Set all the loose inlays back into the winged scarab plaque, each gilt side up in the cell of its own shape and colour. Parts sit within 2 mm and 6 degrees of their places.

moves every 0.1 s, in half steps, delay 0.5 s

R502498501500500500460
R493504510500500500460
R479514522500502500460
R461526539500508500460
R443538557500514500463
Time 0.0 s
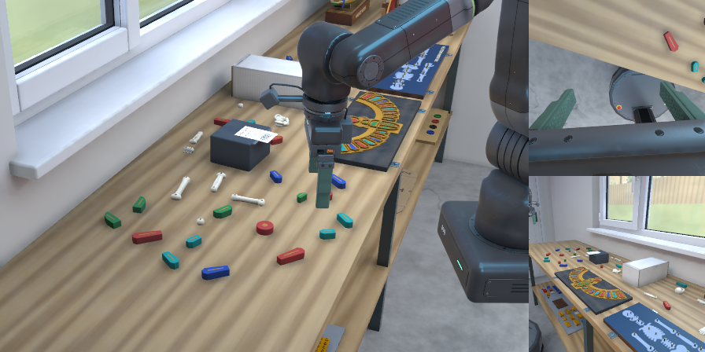C528 R528646517500600500496500600110e604543546

R430548570500524500500
R423552577499536502500
R420552580500544503500
R420552580502546501500
R422554579500546500500
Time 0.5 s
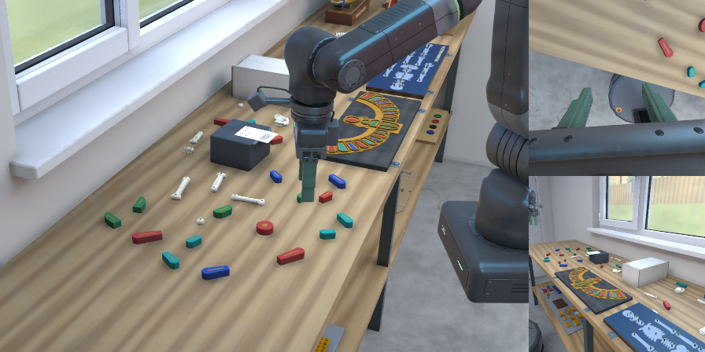C528 R522651522500600500500500600054e600544546

R420554580500546500500
R420554580500546503500
R422552579500544503500
R425554574502538501500
R430558570502528501500
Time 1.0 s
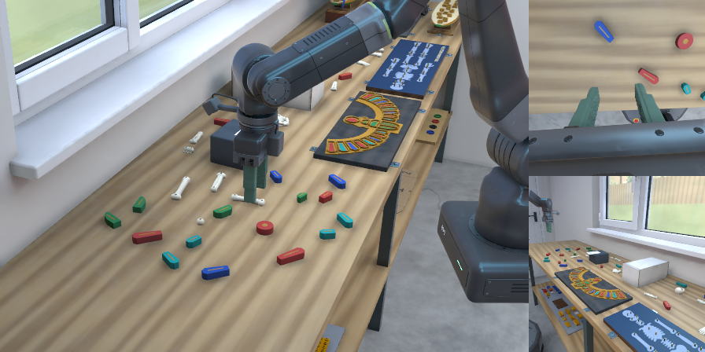C528 R500665543501600500535500594046e579553547

R446554552502518501500
R469546532
R488528513499502502500
R498510503
R500500500
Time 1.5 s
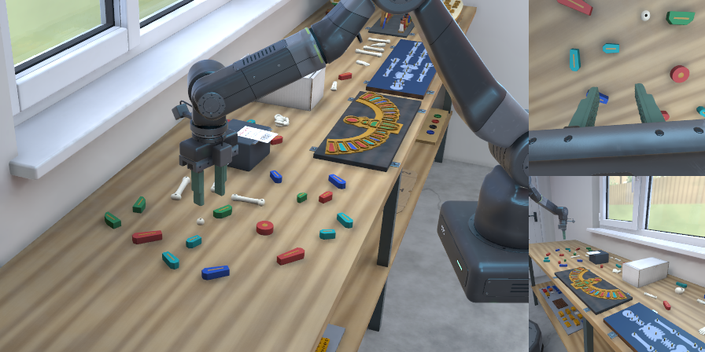C528 R479680564501600500569500573046e557568555

R501498498502500501500
hold
R503498500
R502510497
R502524491
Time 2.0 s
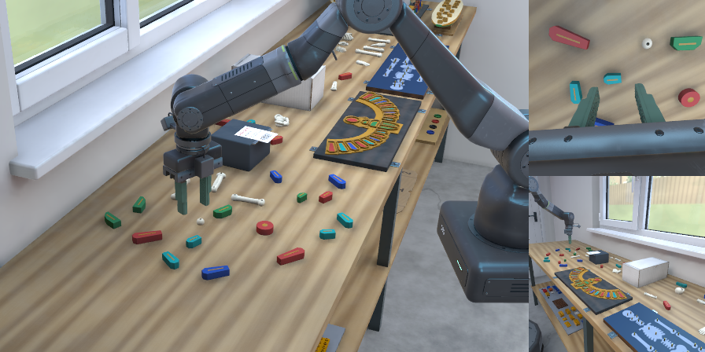C528 R472689570500600499573500569046e548577559

R501538488
R502546487
R503550490
R502550494
R500542497
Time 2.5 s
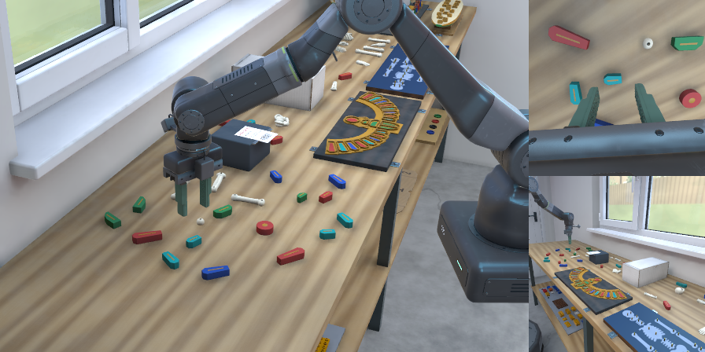C528 R472691570500600500573500569046e547578558

R501530498
R503516500
R503506500
hold
R502498501500500500477
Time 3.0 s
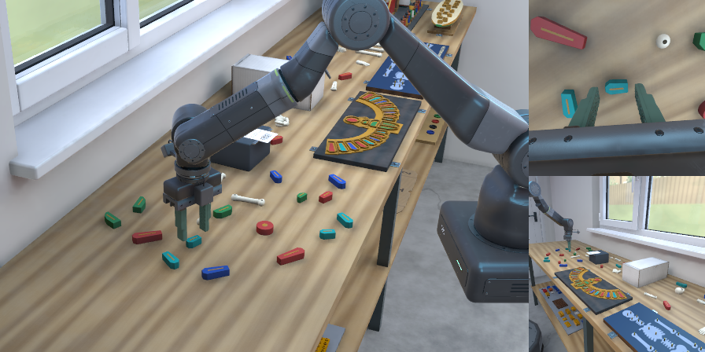C528 R472704567500600500573500569046e543584556

R502498501
hold
hold
hold
hold
hold
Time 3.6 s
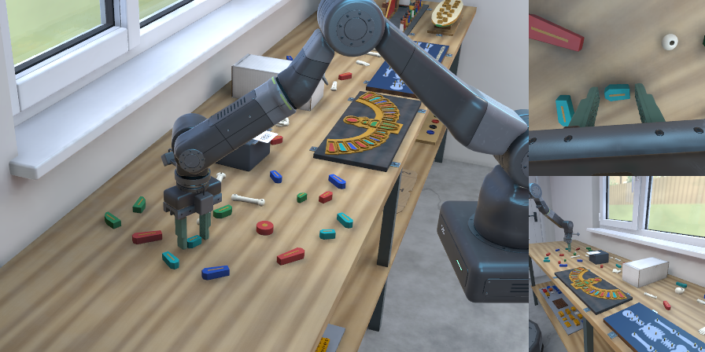C528 R472707567500600500573500569046e541587556

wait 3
R503498500
R503496500
hold
hold
R502496501
R502480501
R505458504
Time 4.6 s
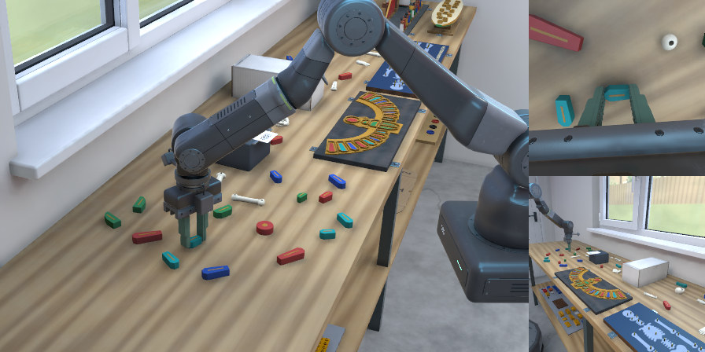C528 R472707567500600500573500569031e541586556

R516432515500498500500
R529420534500496500500
R550434560500490500500
R568460580500482500500
R576482592500474500500
R580494594501468498500
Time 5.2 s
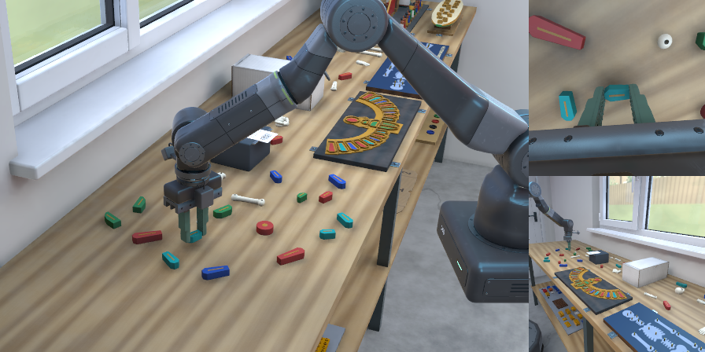C528 R473701568500600500573500569031e545581557

R581500595501462498500
R581498595500456500500
R580498594500452500500
R580498594503450500500
R581500592503450500500
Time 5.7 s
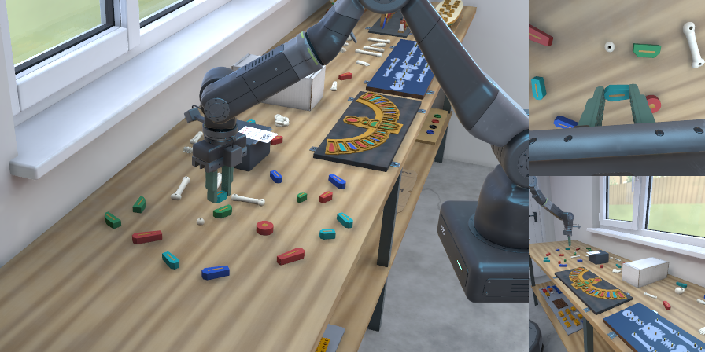C528 R486689584499600500563501578031e555569566

R581498592501450498500
R580498594500450500500
R580498594500450500500
R581500592503450500500
R580498594503450500500
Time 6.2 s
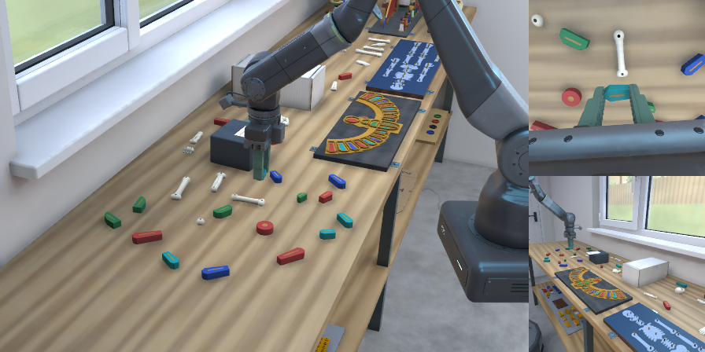C528 R508689611500600500526500597031e564563580

R580498594501450498500
R580498594501450498500
R579498591503450500500
R579498591502450501500
R581498592500450500500
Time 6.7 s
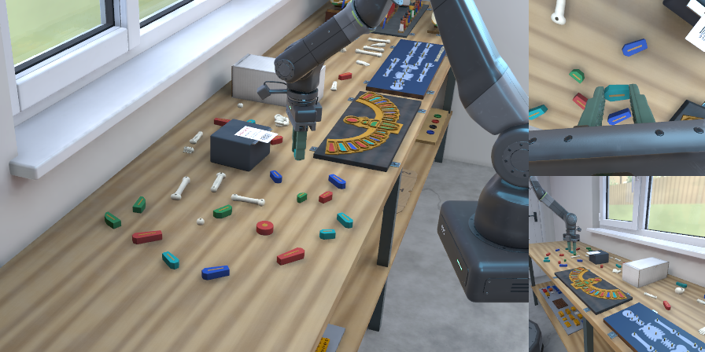C528 R531689639500600500475500597031e575560597

R581500592501450498500
R578498593503454500500
R578498593503458500500
R580498594500466500500
R579502591500474500500
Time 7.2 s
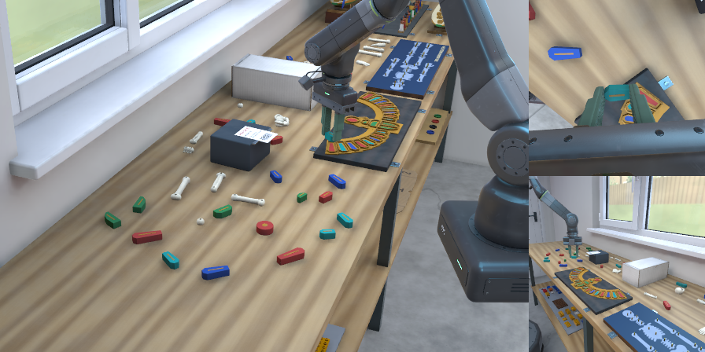C528 R550689663499600500438500578031e583561609

R574514585501480498500
R564528575501486498500
R541536548
R521536523
R505522506503500500500
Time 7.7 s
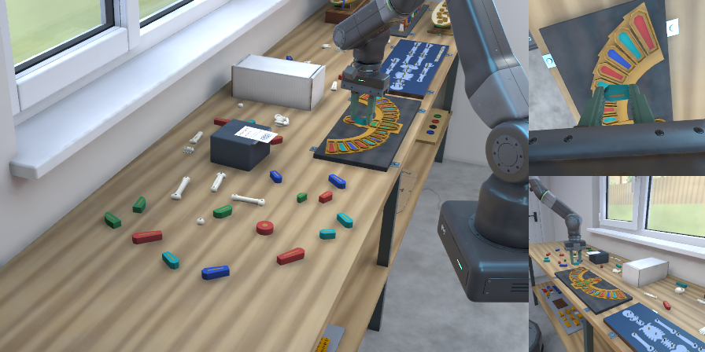C528 R571689689500600499412500547031e592566625

hold
hold
hold
hold
hold
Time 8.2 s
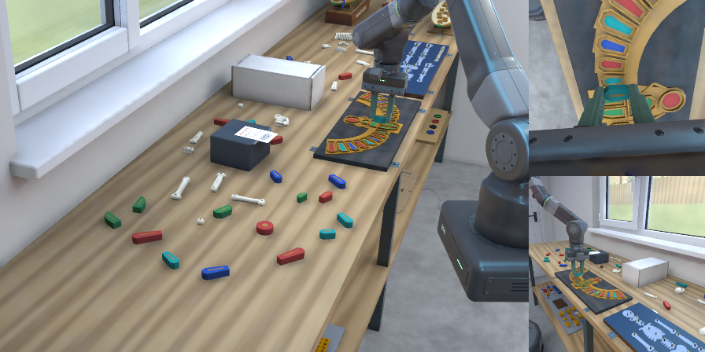C528 R585696705500600499407500538031e598575638

R500498497
hold
R500498497
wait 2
R505512494
R508526489
R507526490
R504518495
R501510498
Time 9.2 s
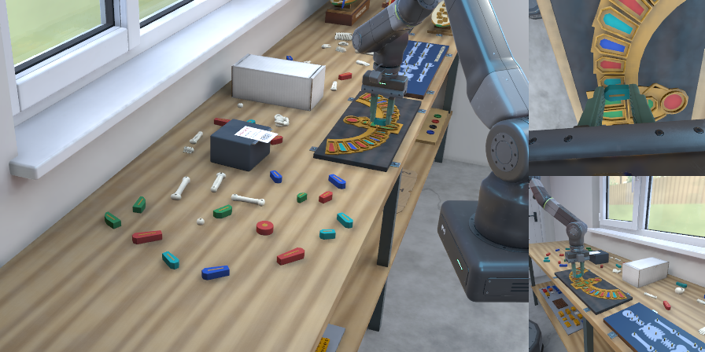C528 R585698705500600500407500538031e597576638

hold
hold
R500500500500500500510
R500500500500500500509
hold
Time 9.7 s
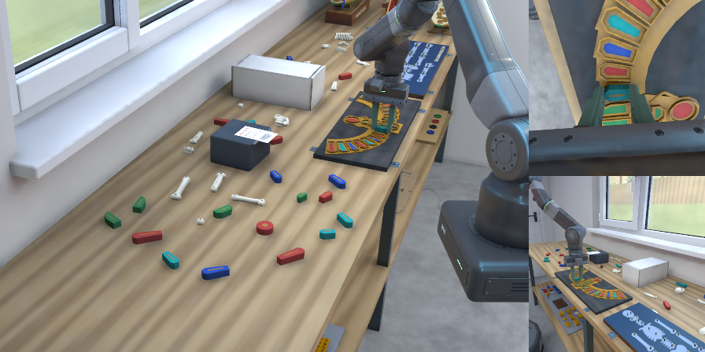C528 R586703704500600500407500538031e597578640

hold
hold
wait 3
R501478496
R498456489
R489446462500502500500
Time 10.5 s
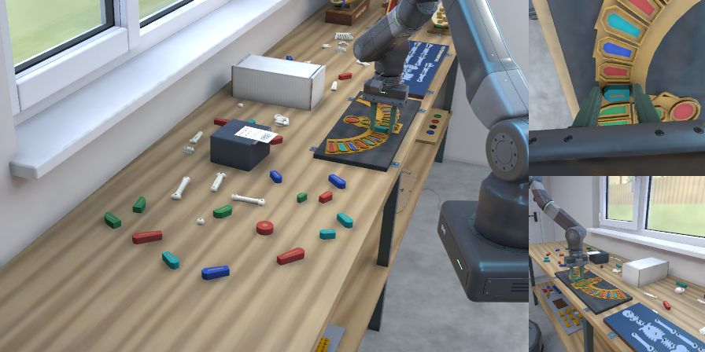C528 R586703704500600500407500538040e597578640

R478448429500504500518
R470464400500508500500
R465484387500514500500
R462496380500520500500
R463498378500524500500
R463498378499526502500
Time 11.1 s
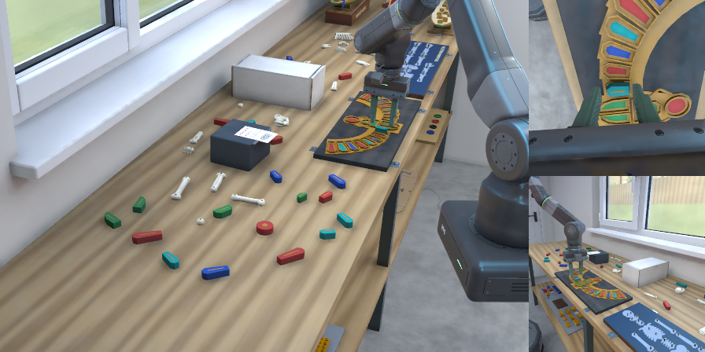C528 R585695699500600500408500539040e597569631

R462500380499526502500
R462500380499526502500
R463500378498526499500
R465498379498526499500
R464498381499526502500
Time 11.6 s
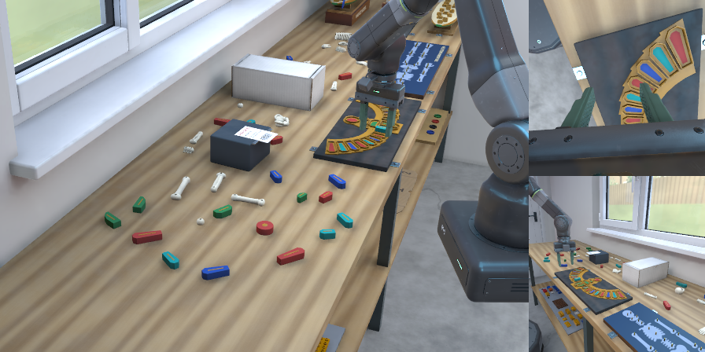C528 R575691668500600501416500554058e593558612

R462498380499526502500
R462500380499524502500
R462500380499522502500
R464504381499520502500
R465520389497516500500
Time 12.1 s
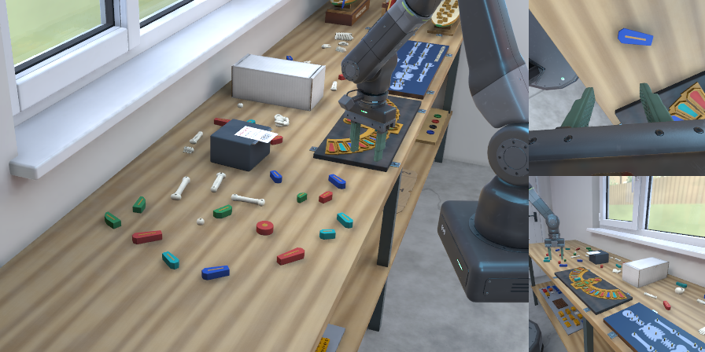C528 R565691635500600501431500573058e589552593

R468538406497510500500
R480546440498506499500
R490544473
R496526492499500502500
R498508499
